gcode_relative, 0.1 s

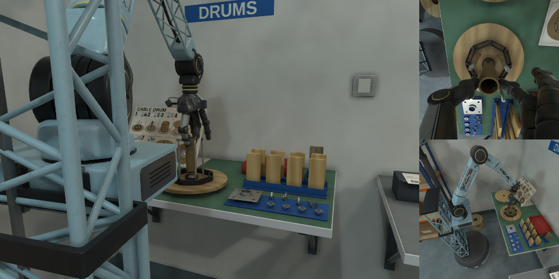R 678 45 1001, 0 0 -100, 100 -9 0, 34, tips 0 -30 175, 30 95 177, 0 27 178, -30 95 176. Base. Camera -392 -371 1231, 93 30 -20, 30 -95 -1

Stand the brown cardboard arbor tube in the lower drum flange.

G91 G1 X0.3 Y0.0 Z-5.8 A-0.1 B-0.2 C0.0 S19.5
